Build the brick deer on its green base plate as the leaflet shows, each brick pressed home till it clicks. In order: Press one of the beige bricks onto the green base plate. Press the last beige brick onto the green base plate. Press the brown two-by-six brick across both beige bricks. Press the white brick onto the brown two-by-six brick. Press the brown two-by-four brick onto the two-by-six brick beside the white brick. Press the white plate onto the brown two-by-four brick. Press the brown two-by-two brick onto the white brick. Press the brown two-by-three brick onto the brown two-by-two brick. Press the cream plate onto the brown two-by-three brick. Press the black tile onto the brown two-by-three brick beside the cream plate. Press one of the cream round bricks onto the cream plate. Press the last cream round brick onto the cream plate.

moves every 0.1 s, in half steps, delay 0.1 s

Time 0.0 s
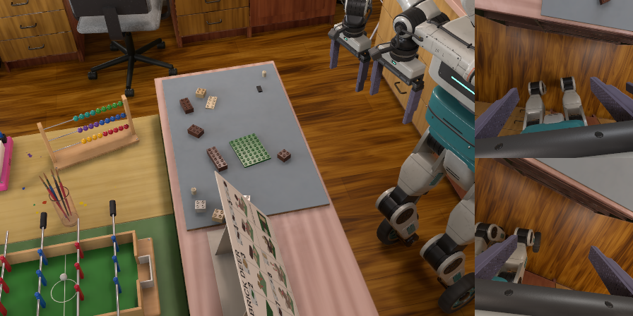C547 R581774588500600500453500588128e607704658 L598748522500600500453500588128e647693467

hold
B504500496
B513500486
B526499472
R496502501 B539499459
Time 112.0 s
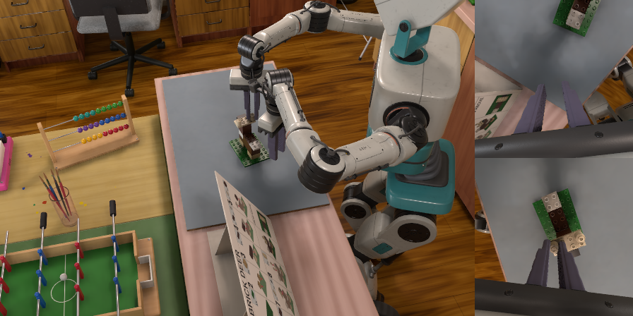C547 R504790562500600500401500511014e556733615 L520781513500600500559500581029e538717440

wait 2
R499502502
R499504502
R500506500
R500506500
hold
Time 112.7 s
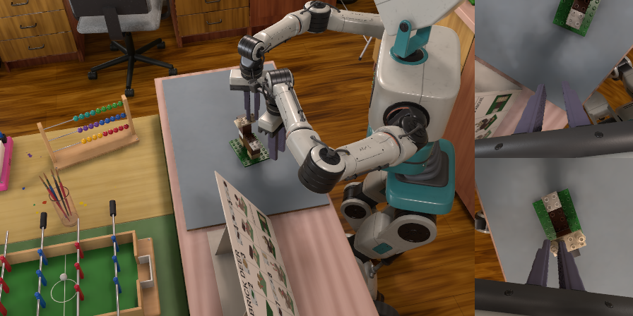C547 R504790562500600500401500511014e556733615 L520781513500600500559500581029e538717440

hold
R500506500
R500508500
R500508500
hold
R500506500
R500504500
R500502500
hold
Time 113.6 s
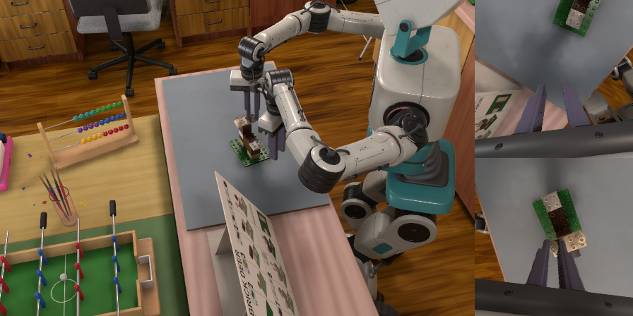C547 R504791562500600500401500511014e556733615 L520781513500600500559500581029e538717440

hold
R500502500501500498540
R500500500500500500540
R500500500500500500540
R500498500500500500540
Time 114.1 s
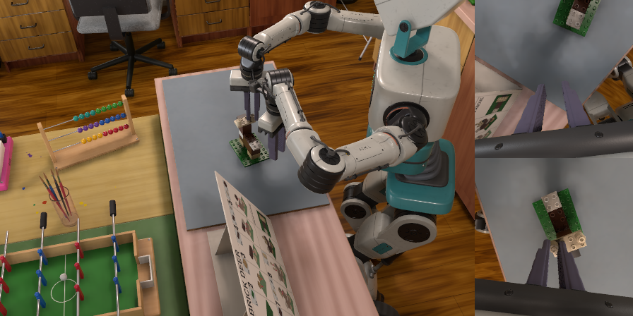C547 R504791562500600500401500511014e556733615 L520781513500600500559500581029e538717440

R500484500500500500540
R505466504
R522450517
R541442535e519464551
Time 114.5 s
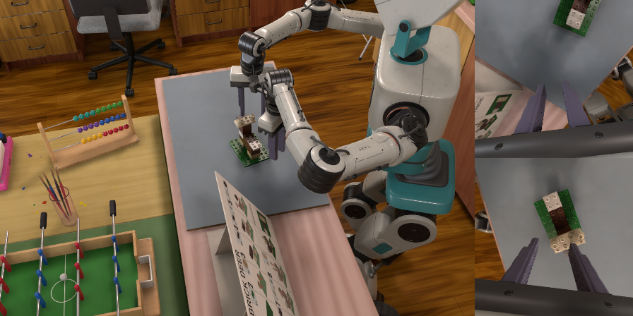C547 R505786563500600500401500511054e556731615 L520781513500600500559500581029e538717440

R555440546e529450566 L500500500
R563444553e538446571
R561454551e540448562
R554464545e540456552
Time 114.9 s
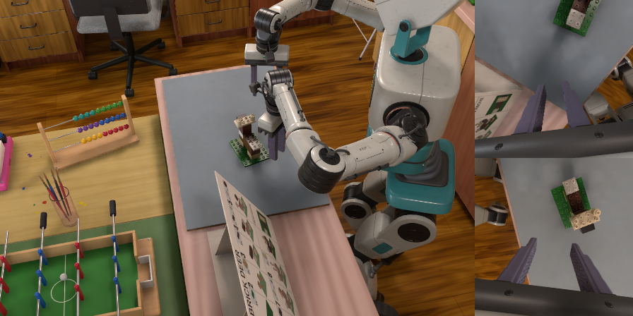C547 R517773573499600500401499511060e562721629 L520781513500600500559500581029e538717440

R541482532500500497500e533468539
R528496522e521482525
R514502511
hold
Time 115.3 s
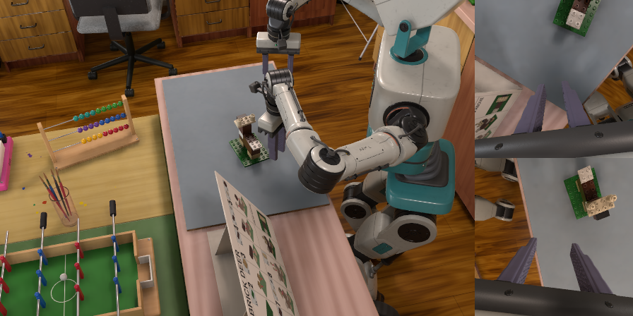C547 R525770580500600500401500511060e570714638 L520781513500600500559500581029e538717440

R500500500
hold
hold
hold
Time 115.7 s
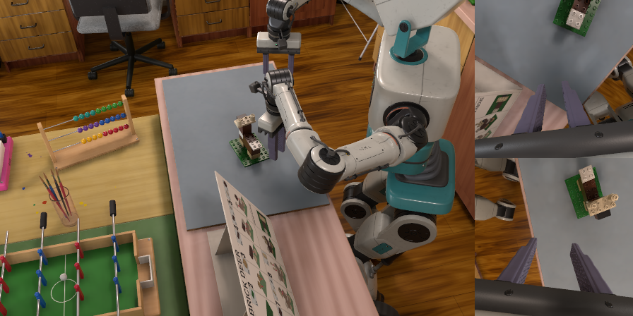C547 R525770580500600500401500511060e570714639 L520781513500600500559500581029e538717440

hold
hold
hold
hold
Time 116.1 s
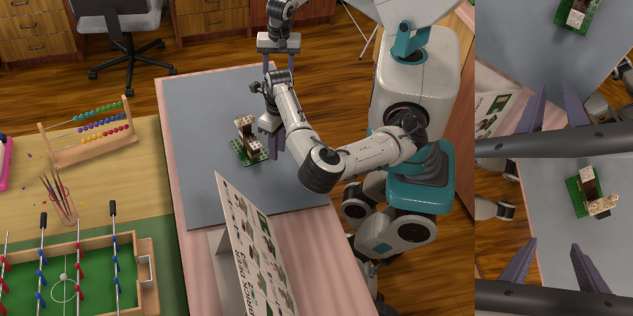C547 R525770580500600500401500511060e570714639 L520781513500600500559500581029e538717440

hold
hold
hold
hold
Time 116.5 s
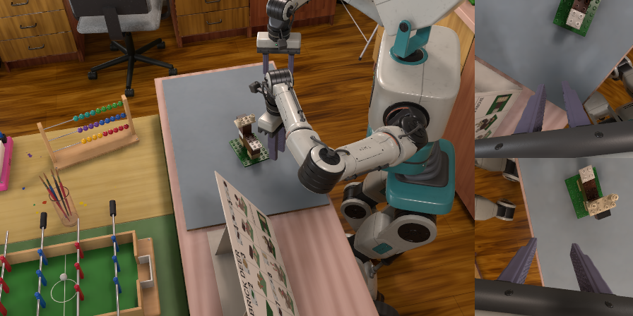C547 R525770580500600500401500511060e570714639 L520781513500600500559500581029e538717440

done
